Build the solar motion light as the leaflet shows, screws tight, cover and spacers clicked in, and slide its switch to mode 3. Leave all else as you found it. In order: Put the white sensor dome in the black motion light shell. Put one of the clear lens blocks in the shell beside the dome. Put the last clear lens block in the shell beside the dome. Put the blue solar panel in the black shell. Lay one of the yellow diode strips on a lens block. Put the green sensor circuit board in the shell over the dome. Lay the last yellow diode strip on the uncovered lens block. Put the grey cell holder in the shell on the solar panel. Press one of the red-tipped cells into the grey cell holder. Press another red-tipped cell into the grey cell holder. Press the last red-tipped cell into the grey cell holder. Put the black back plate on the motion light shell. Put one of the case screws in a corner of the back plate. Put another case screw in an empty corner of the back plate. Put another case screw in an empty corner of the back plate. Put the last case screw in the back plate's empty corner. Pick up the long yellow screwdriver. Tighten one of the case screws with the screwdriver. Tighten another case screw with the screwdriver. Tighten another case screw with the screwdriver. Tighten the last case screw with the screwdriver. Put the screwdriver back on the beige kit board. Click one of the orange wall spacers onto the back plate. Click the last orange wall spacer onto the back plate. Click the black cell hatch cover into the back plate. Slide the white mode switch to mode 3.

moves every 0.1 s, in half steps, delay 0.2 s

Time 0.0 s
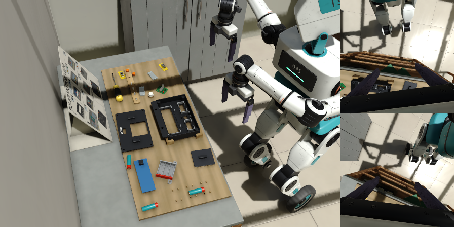C550 R563817611500600500555500416128e589762680 L571823523500600500555500417128e628772478

hold
R500496500 L500496500
R500484500e500484500 L500484500e500484500
R500468500e500466500 L500468500e500466500
R500456500e500456500 L500454500e500456500
R500448500e501452498 L500448500e500454503
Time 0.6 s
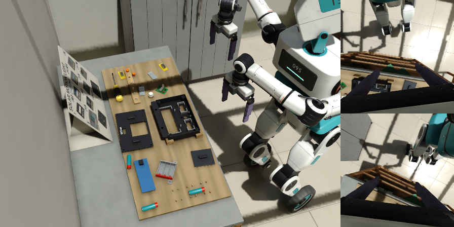C550 R563814611500600500555500416128e589760680 L571820523500600500555500417128e628770478

R500450500e501454498 L500452500e500454503
R500456500e500458500 L500456500e500458500
R500460500e500460500 L500460500e500460500
R500464500e500462500 L500464500e500462500
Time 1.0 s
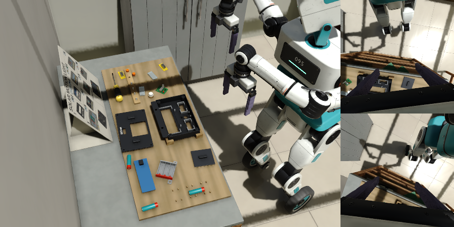C550 R563803611500600500555500416128e589750680 L571809523500600500555500417128e628760478

R500464500e500462500 L500464500e500462500
R500466500e499464502 L500466500e500464497
R500478500e496472502 L500478500e500470497
L500492500
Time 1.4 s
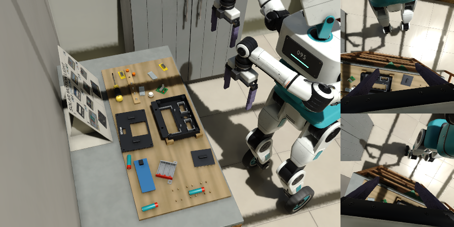C550 R563795611500600500555500416128e589741680 L571800523500600500555500417128e628751478

hold
hold
hold
R500498500
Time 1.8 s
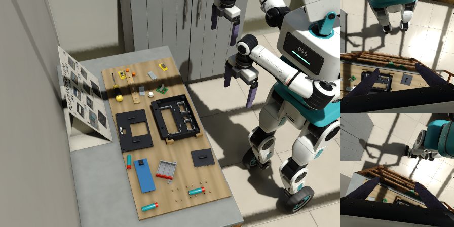C550 R563793611500600500555500416128e589738680 L571799523500600500555500417128e628747478

B501500499
B504500492
B510500480
R499500502 B516500467
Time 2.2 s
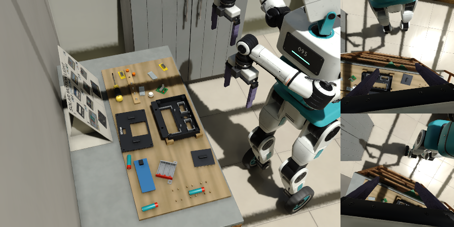C550 R563793611500600500555500416128e589738680 L570799523500600500555500416128e628747478

B522499455
L497500503 B527498446
L497500503 B531498438
B534498432
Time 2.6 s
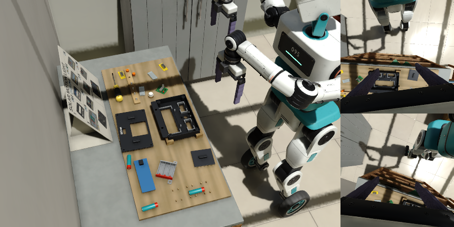C550 R561793619500600500545500411128e594738684 L558799530500600500545500411128e613747478

R502500501 B535498428
B536498426
B536497426
B535497429
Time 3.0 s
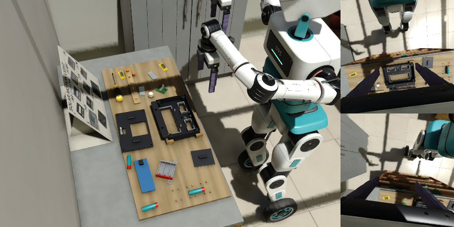C550 R559793634500600500525500403128e605738690 L537799548500600500525500403128e581747485

B533498434
B530499440
B525499449
B520499459
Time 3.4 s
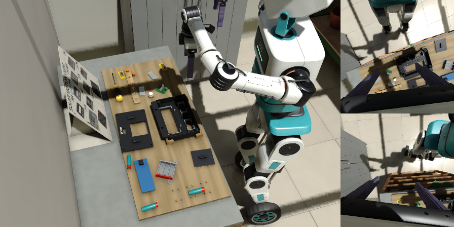C550 R560793649500600500503500400128e617738694 L520799570500600500504500400128e549747499

R500500500 B514499470
B508500483
R500498497 L501500496
hold
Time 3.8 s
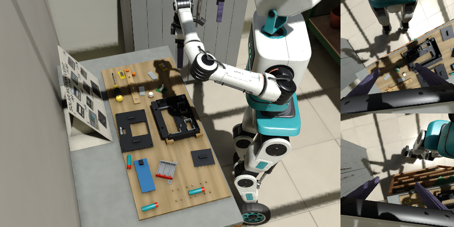C550 R562793657500600500492500400128e625738695 L514799583500600500492500400128e532747511

B501500503
B502500504
L499500502 B503500506
R500500500 B504500507
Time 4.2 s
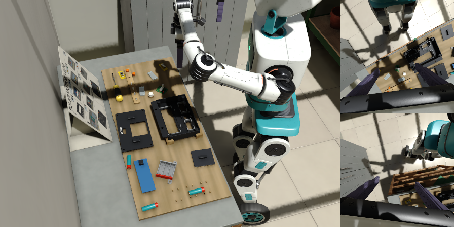C550 R561793656500600500492500400128e625737695 L513799582500600500492500400128e531747511

B504500508
B504500510
B505500511
B506500512
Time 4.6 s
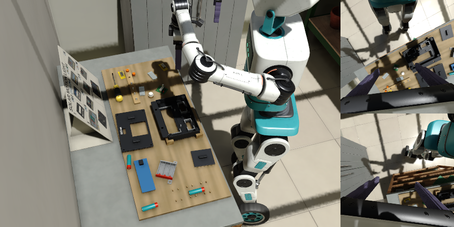C550 R558793655500600500494500400128e621738695 L511799580500600500494500400128e531747509

B506500514
B506500515
L500500500 B506500515
B507500515
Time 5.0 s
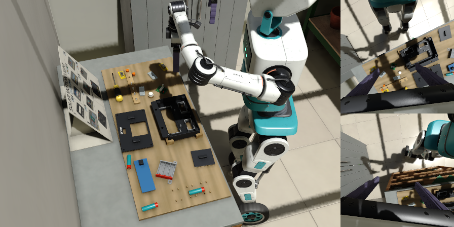C550 R551793652500600500498500400128e613738695 L508799575500600500499500400128e530747506

B507500516
B507500517
B507500517
B507500517
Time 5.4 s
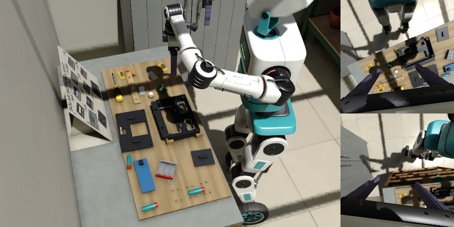C550 R544793649500600500503500400128e604738695 L505799570500600500503500400128e530747502

B508500517
B508500517
B507500517
B506500516
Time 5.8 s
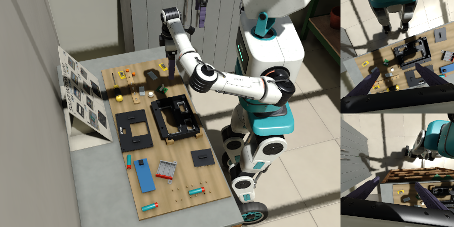C550 R536793645500600500508500400128e594738694 L501799564500600500509500400128e531747497

B506500515
B507501515
B507501514
B506500513
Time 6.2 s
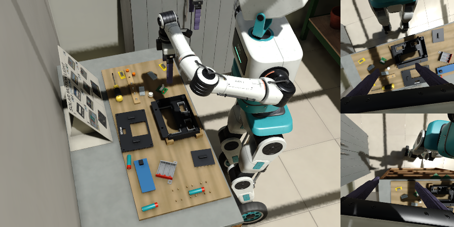C550 R530793641500600500513500401128e584738692 L499799558500600500514500401128e531747493

B505500512
B504500510
B503500509
B503500508
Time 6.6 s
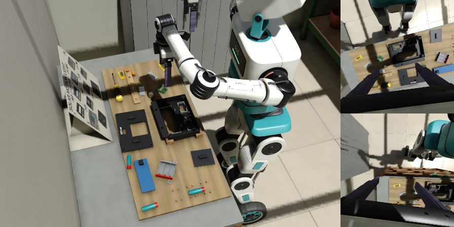C550 R524793637500600500517500402128e576738691 L496799553500600500518500402128e531747489

B503500506
B502500505
B501500503
B501500502
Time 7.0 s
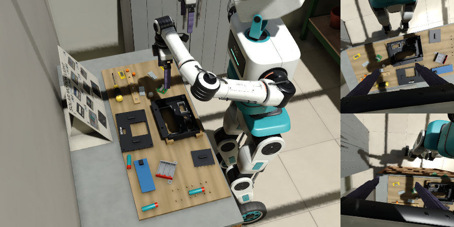C550 R521793635500600500519500402128e572738690 L495799551500600500520500402128e532747487

hold
hold
hold
hold
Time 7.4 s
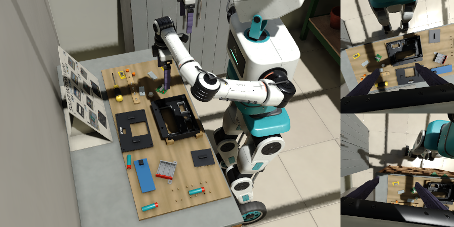C550 R520793635500600500520500402128e571738689 L495799550500600500520500402128e532747487

hold
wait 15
R497500500497502500500
R492502504494504501500
R486504507492506501500
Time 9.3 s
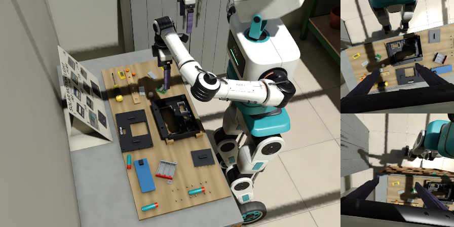C550 R521793635500600500520500402128e571738689 L495799550500600500520500402128e532747487

R481506508489508501500e502524510
R477510509486510501500e504528511
R471514510485512503500e499542514
R467518509483514502500
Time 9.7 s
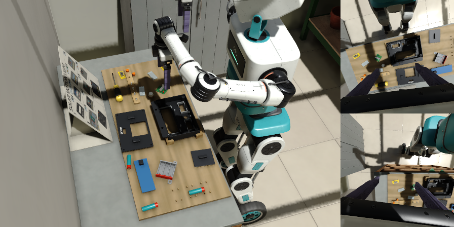C550 R517794636499600492515492401128e571742691 L495799550500600500520500402128e532747487

R462524508480514499500
R458530504480512499500e478562511
R454534499481510498500e470570509
R452540492483508496500e462564502
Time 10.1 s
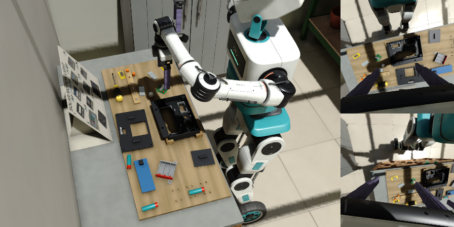C550 R509799638498597478504478403128e570753695 L495799550500600500520500402128e532747487

R449546484484506494500e457562496
R446548474485504496500e450560492
R447550467489502494500e443552484 Le500500500
R446550458494500495500e438542478
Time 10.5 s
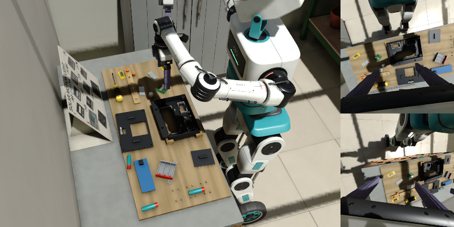C550 R498808635500593464498464407128e561768695 L495798550500600500520500402128e532747486

R444550449499496494500e427536469
R448548447502492494500e427524463
R451542449507492498500e429508460
R454538452513492500500e433500458
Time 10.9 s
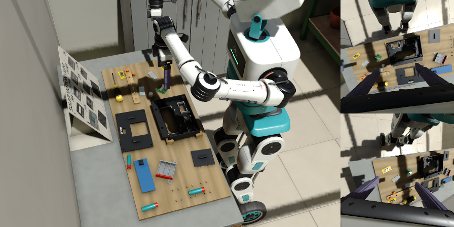C550 R487819625506592461498461408128e547778689 L495798550500600500520500402128e532747487

R456532456517490501500e434492454
R456526462519490502500e440482453
R457518470519492505500e447476454
R461512478521492507500e456470459
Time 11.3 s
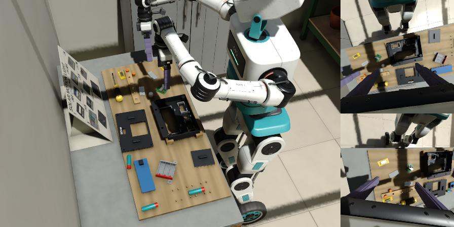C550 R476827615509595471505471404128e531779679 L495799550500600500520500402128e532747487

R463508485522494508500e462470461
R464502491521496509500e468472463 Le500504500
R468496495516496508500e476472470 Le500500500
R473496498515496507500e483478476
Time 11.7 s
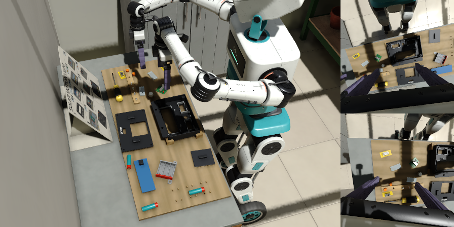C550 R468829610506599488511487401128e520773669 L495799550500600500520500402128e532747487

R479496501512496507500e487480481
R484496500509498505500e490482484
R492498501505500504500
R497500500502500501500
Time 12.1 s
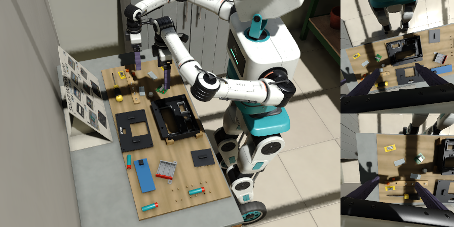C550 R462828610501600498514498401128e516767663 L495798550500600500520500402128e532747486

R500498500
hold
hold
L499502494
L500504484
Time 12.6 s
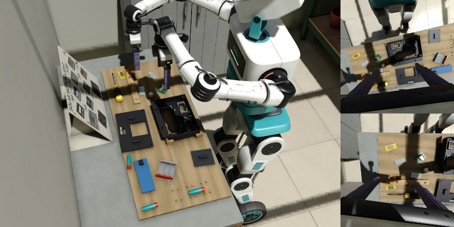C550 R461828610500600500514500401128e515766662 L495799550500600500520500402128e532748487

L499512460
L498518436500498500500
L499524416
L498526405500498500500
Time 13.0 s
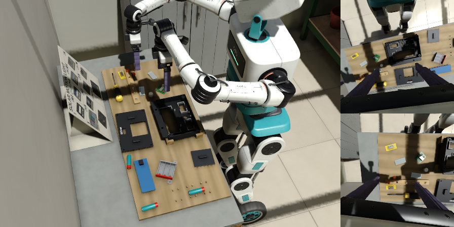C550 R461828610500600500514500401128e515766662 L495800546500600500520500402128e533749483

L499526401
L499528401498498499500
R501502496 L497528399
R503506490500500500460 L497528399498498499500
